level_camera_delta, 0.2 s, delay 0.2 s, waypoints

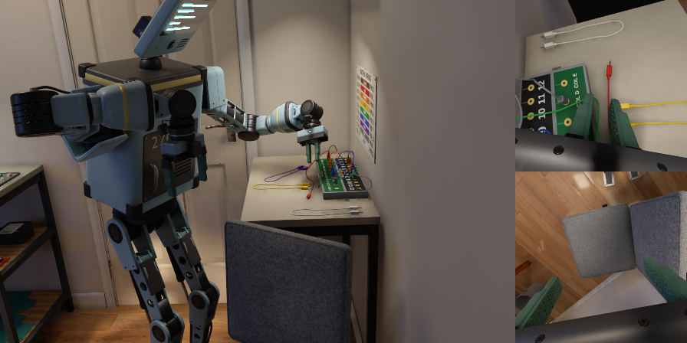R -201 390 1096, 0 100 0, 53 0 85, 110. L 179 520 1656, -6 76 -64, -88 27 40, 22. Base. Camera 637, -2 32 95, 100 6 0

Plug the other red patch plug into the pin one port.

R500500500500499500500 L489558452492490534500 B500500500
